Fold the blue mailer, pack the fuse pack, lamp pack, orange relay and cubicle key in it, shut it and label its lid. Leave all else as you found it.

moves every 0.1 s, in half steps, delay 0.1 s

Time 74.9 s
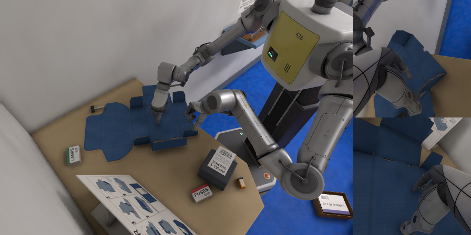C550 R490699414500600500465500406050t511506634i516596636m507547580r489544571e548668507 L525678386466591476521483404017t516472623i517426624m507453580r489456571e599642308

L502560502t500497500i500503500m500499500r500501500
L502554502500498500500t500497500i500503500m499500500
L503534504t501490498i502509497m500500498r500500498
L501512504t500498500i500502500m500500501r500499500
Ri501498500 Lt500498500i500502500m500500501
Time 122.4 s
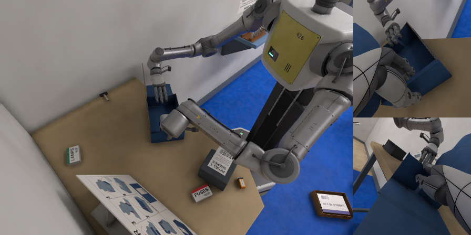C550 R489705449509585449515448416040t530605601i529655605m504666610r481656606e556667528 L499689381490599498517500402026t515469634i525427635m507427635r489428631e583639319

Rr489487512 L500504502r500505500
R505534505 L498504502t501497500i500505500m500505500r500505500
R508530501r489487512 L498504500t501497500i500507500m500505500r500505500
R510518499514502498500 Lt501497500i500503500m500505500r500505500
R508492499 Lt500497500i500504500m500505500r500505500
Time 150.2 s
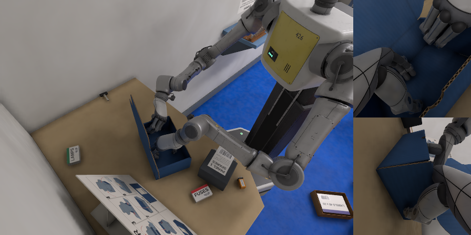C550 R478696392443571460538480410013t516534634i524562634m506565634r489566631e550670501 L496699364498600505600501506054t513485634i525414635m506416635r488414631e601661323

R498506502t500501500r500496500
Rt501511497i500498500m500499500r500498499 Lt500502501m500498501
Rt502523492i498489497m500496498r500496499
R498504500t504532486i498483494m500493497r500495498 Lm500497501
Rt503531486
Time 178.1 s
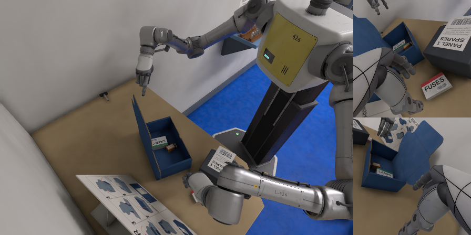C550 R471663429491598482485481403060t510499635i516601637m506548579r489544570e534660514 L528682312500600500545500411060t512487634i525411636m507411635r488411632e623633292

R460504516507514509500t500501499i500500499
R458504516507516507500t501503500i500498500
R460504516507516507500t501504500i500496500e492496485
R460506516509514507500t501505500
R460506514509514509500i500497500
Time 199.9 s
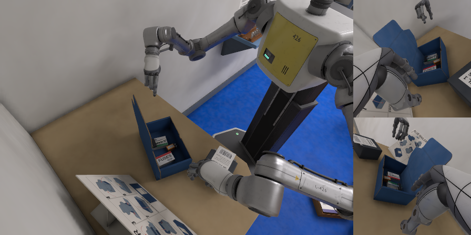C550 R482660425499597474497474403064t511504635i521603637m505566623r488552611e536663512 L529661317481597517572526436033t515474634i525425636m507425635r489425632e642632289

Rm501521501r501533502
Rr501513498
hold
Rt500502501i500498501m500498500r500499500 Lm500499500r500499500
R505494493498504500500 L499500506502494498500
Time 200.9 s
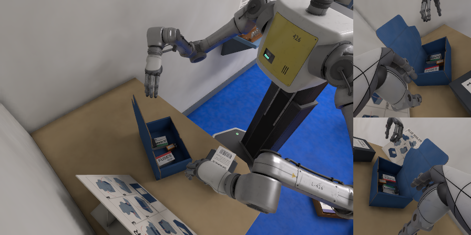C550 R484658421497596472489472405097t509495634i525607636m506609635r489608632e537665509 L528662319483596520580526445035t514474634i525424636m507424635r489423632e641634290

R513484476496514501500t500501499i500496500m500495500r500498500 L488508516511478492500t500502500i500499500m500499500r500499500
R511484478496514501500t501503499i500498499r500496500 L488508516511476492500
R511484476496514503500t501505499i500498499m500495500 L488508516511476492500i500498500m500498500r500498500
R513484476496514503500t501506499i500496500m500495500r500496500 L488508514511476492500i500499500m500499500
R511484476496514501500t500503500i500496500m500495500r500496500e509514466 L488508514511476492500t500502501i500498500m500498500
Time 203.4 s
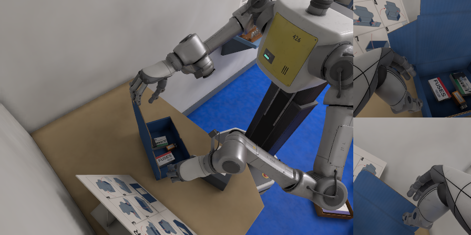C550 R478624369462590480420457457035t514525634i525575636m506575635r489576631e522643460 L511675336480585550588493547052t513483634i525415635m507415636r489414631e627661310

R493486493t500501500i501500500m501500500e489474492
Ri500499500m501500500 L501496504500500500500
Rt500499501i500502501
R500500502i500499500m500499500r500499500 L500498502
R498518502t500503500i500498500m499498500r500497500 L499508506
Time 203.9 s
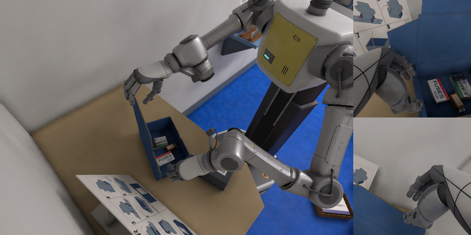C550 R475620365460590483418456464032t515526634i525574636m507574635r489575631e519635457 L511675337479584550586491550053t513484634i525415635m507415636r489414631e626662311

R496540503t500505499i500496499r500495500 L498516510
R495552505t500501500i500499500r500499500 L498522512
R495550505t500502500i500497500m500497500r500497500 L498520512
R496534503t500503500i500496500m500495500r500495500 L499516508
Rt501505500i500495500m500495500 L501512506
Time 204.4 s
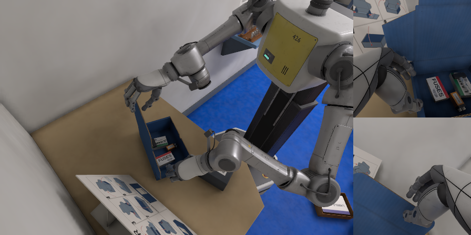C550 R474630365460590482418456464027t515529634i525571635m506572635r489572632e521641459 L510679339479584550586491550053t513484634i525415635m507415636r489414631e626664313

R502500502498500502500t501507500i500495500m500495500r500494500 L503512504
R505498503497500505500t500503500i500495500m500495500r500494500 L503514504500500498500
R503500504495500509500t500503500i500495500m500495500r500494500 L501516504t500501500
R501502504494500513500t500503500i500495500m500495500r500494500
R505502503492500515500i500495500m500495500r500494500e503514520 Li498500500
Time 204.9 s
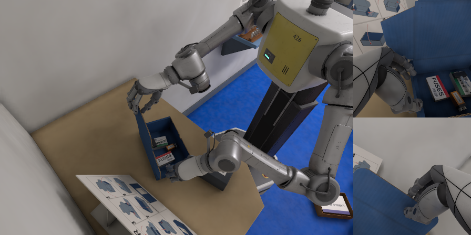C550 R474631365456588481419452465012t516535634i525563635m506563635r489562632e522643461 L510680339479584550586492550053t513483634i526415635m507415636r489414631e626665314

R509502507491500520500t501504500i500495500m500495500
R518502512488500526500t500499500i500495500m500495500r500499499
R529504516487500532500t500506498i499496498m500499499r500497499 Li498499501
R539510520483500539500t502518493i498490495m500497497r500496498
R546516524480500543500t503530488i497485493m500495496e523546549 Li497498501
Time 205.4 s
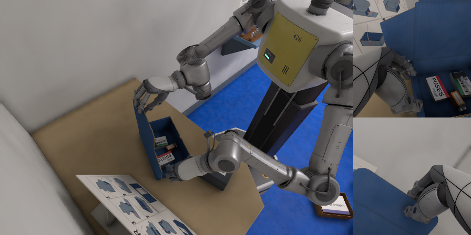C550 R477631367440575473431434470005t516536634i525558636m506557635r489558632e524649467 L510680339479584550586492550053t513484634i526415635m507415636r489414631e626665314

R546518524480500541500t503530487i497486493m500493496r500495498e523540545
R541520520485500535500t503528488e520534538
R533524515490500526500t503528488i496485494r500494497e519526530
R524530513491500520500t503527489i497485494r500493497e516522524 Li497498500
R514538510490500518500t502526488i497484493
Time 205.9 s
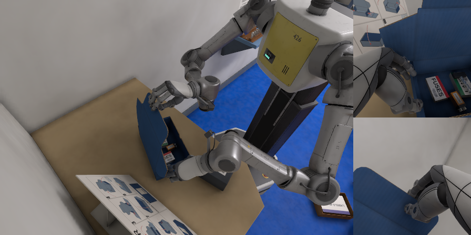C550 R488634371420548465456412481000t517541633i525557635m507557634r489558632e530659477 L510680339478584550586493550053t513484634i525415636m507415636r489414631e626665314

R507546505490500518500t502525489m499492496 Li497498500
R498550502492500517500t502523490m499491496
R494556499492500517500t501519492i496486494m499492496r500494497
R490552498492500515500t500509497i499495498m500497499r500498499 Li499499500
R485544496494500513500t500501499i501501500m501501500r500502501
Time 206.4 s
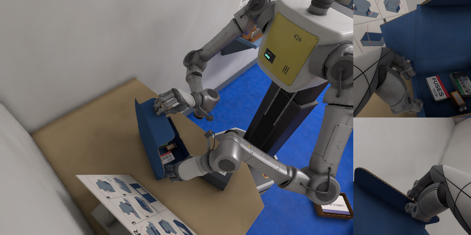C550 R490643372413531462472405488000t517542633i525556635m506557634r489556631e533663481 L510680339478584550586492551054t513484634i524414635m507415636r489414631e626665314

R488520498i501502501m501502501r500503501
R494496499501500496500t500502499i500501500m500501500r500503501e493492497 Lt500500501i500499501
R494474499506500485500t500501499i500500499m500501499r500502500
R492462499511502476500t500499499i500501499m500502499r500502500
R490460498512502472500t499494500i500507500m500507500r500507500 Li501500500
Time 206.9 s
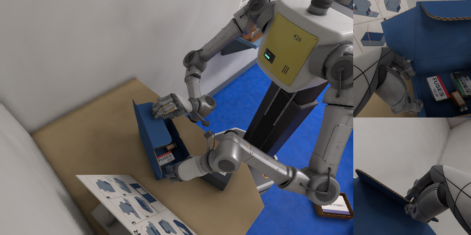C550 R488646372412529461474404488003t517541633i526560635m507560634r489560632e533663481 L510681338479584550586492551055t513485634i524414636m507415636r489414631e626665314

R492460499510500474500t499495501m499505501r500505500
R503458504509500476500t499493502i500509500m499506501r500507499
R518456510509500480500i499505500m500503501e491488483 L501512508i501501500
R533454515508500485500t499493501i499505500m500505500r500506500e492490485 L507498503t500499500
R540454524504500489500t500497500i499500500m500502500r500502500e497494490 L513480494t500499499i500501500m500501500r500501500
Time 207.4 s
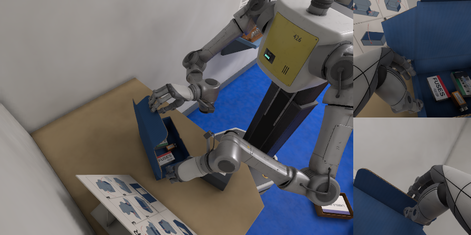C550 R489637372421551465453414480019t516534634i525570635m506568635r489568631e532661477 L510681338479584550586491551054t513484635i525414635m507415636r489414631e626665314

R523470547507488495500t499495500i500502500m500504500r500504500e488494544 L515458480500500502500i500503500
R497490575512472500500t500499500i500501500m500502500r500501500e473480617 L515444467503498506500t500499500i500501500
R473508605517458504500t500497500i500503500m500503500r500503500e467458689 L509450464507498509500t500498500i500501500m500501500r500502500
R464514625519448503500t500499500i500501500e477428726 L500458462510496511500t500493499i499503499m500502499r500503500
R455522622510450488500t500498500i500502500m500502500r500503500e497414715 L496468460512496510500t500498500i500503500m500503500r500502500
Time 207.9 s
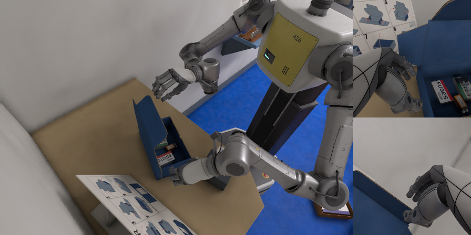C550 R491632385430558458455419463028t515529634i525573635m506573635r488573631e527656497 L512672332476582552586493551051t513483634i525415636m507416636r489415631e629661309

R449528609500462470500e513416672 L494474460512496512500t500497500i500502500m500502500r500503500
R445530577489482453500r500501500 L494476458512496512500t500491499i500506500m500503500
R444532547481500442500 L496476460512496512500t500499500i500502500m500502500
R445534526478510434500 L494474458512494512500t500501500m500501500r500503500
R447536522478512433500 L494476460512494512500t500497500i500503500m500503500r500504500
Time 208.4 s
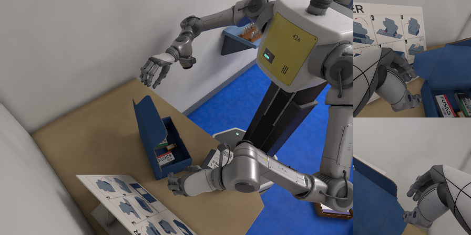C550 R480640408463571440445431453032t515527634i525575635m506575635r488576631e529640534 L510664322466573559584496553038t515474633i525421635m507420635r489419631e633659307

R447536524478514434500 L494474462512496512500t500499500i500502500m500502500r500501500
R447536526478514434500 L495474464512496512500t500498500m500501500r500503500
R449536526478514434500e487468506 L489474467512498512500t500491498i500506499m500503499
R449536524480512436500r500499500 L482478472510500511500t500500501i500502500m500502500r500502500
R451534507483506442500 L470482488507506509500t499500500m500501500r500502500
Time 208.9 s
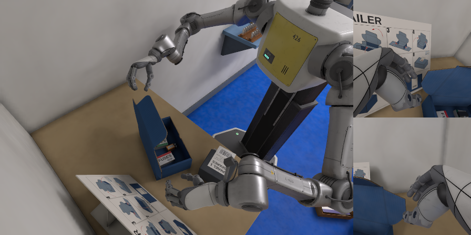C550 R467649413499569427409469472032t515527634i525575635m506575635r488576631e528635537 L507657312457562566583499556033t515473633i525424635m507422635r489424631e633658306

R454528489487500451500t500501500m500499500 L460490506505512505500t500496500i500502500m500502500
R465516467491492469500t500503500i500499500 L462496514502512502500t500500501i500501500m500502500
R475504457498486488500t500501500i500500501 L470498515500510500500t500499500i500501500m500501500
R489496467500488498500i500499500 L483496511498506500500t499503500m500501500
Li500499500
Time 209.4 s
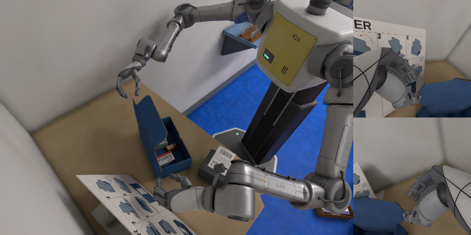C550 R457655408525556421405501470029t515529634i525574635m506574635r488575631e518621531 L498655313460557572587500549029t515471634i525427635m506425635r489426631e624655305

R504498499502500502500
L505498503500500500500
hold
hold
hold
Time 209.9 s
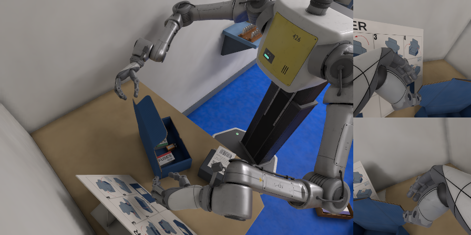C550 R457655407526557422405500468030t515528634i525573635m506574635r488575631e516619529 L498655313461558572588500548031t515472634i525426635m506426635r489426631e623654305

R504498501 L502498500
R506498499 L502498500
hold
hold
hold
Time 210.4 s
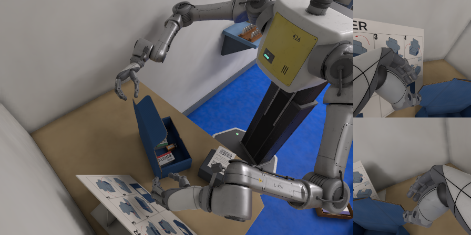C550 R457655406526557422405500468030t515528634i525573635m506574635r488575631e516620529 L498655313461558572588500548031t515472634i525426635m506426635r489426631e623654305

R512498482t500502500i500498500m500498500r500497500 L493498519t500498500i500501500m500502500r500502500
R521498463498502500500t500504499m500499500r500495500 L483498537500502502500m500500501r500504500
R526498456t500501500i500499500r500499500 L480498543t501490498i499505499m500502500
R522498460t500502500i500497500m500497500r500497500 L483496537t500499500i500501500m500502500r500501500
R515496476t500502500i500496500m500496500r500495500 L492496525t500498501i500503501m500505500r500503500
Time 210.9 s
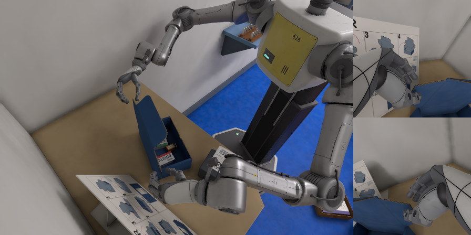C550 R460655400525557422405500469026t515530634i525572635m506572635r489571631e516625525 L495655319461558572588500547026t515469634i525428635m506427635r489429631e621656307

Rt501503500i500496500m500496500 Lm500505500r500504500
Rt500503500i500496500m500496500 L502498502t500497500i500504500m500505500r500504500
Rt500503500 Lt500497499m500501499
Rt500501500i500499500m500499500 Lt501490497i500506498m500502499
R502500502t500508498i500496499m500498499 Lt500501500i501500500m500499500
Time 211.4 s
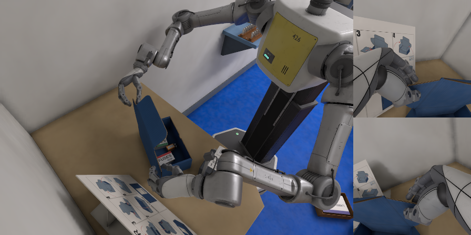C550 R462655397525557422405500469016t516534634i525566635m506567635r489566631e516628523 L493655322461557572588500547017t516466634i525432635m506433635r489433631e619657308

Rt500501500i501500500m500499500 Lt500496499i500502499m500502500
Rt500503500i500498500m500499500 Lt500491497i499505498m500503499
Rt499497502i500502501m500500501 Lt501485495i498509497m500505498
Rt500501500i499499500 Lt500489496
Rt500498500i500501500 Lt499497499i500502500m500501500r500505500
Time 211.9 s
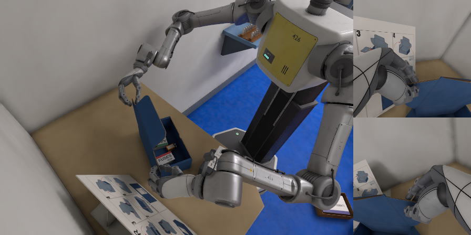C550 R462655397525557422405500469012t516537634i525564635m506565635r489566631e516628523 L493655322461557572588500547001t518455631i524439633m506437634r489433631e619657308

Rt500502500i500498500m500498500r500498500 Lt499497499i500503500m500501500
R504498499500504500500t500501500i500499500m500499500r500496500 L502498502500496500500t500489496i499507498m500503499
R504498501500508500500t501508498i500496499m500498499r500494500 L502498502500492500500t500487495i499508497m500504499r500503499
R506500501500514500500t500501500i500498500m500497500r500498500 L505498503500488500500t500485494i499509497m500505499r500503499
R506498501500518502500t500502501i500496500m500495500r500496500 L505498503500482500500t500486494
